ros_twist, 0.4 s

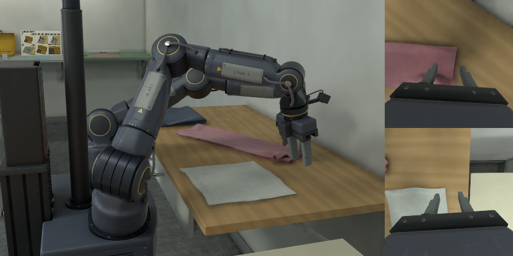R 534 -222 991, 26 1 -97, 7 -100 0, 45. L 689 54 922, 25 25 -94, 49 -87 -10, 56. Base. Camera -51 -1074 1354, 30 91 -28, 95 -30 3

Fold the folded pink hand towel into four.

right_twist: {linear: {x: 0.000, y: 0.000, z: 0.000}, angular: {x: 0.00, y: 0.00, z: 0.00}}
right_gripper: {position: 0.045}
left_twist: {linear: {x: 0.001, y: 0.000, z: -0.029}, angular: {x: 0.00, y: 0.00, z: 0.00}}
left_gripper: {position: 0.056}
cmd_vel: {linear: {x: 0.000, y: 0.000}, angular: {z: 0.000}}
